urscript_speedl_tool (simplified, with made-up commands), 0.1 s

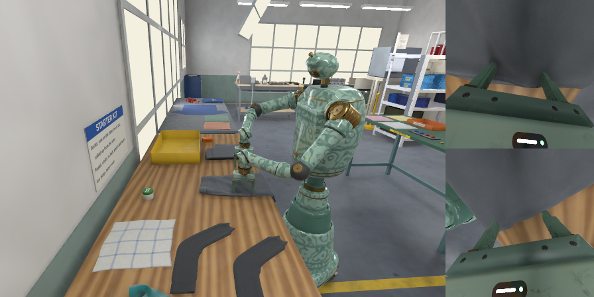R 143 635 1360, 0 100 0, -100 0 6, 90. L 128 701 1159, 0 100 0, 100 0 -7, 90. Base. Camera 1518, 1 36 93, 100 -2 0

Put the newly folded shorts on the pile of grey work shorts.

right: speedl(in_tool([0.003, 0.008, 0.086, 0.00, 0.00, 0.00]), a=5)
right: rq_move(47)
left: speedl(in_tool([0.000, 0.000, 0.000, 0.00, 0.00, 0.00]), a=5)
left: rq_move(46)
set_base([0.000, 0.000, 0.00])
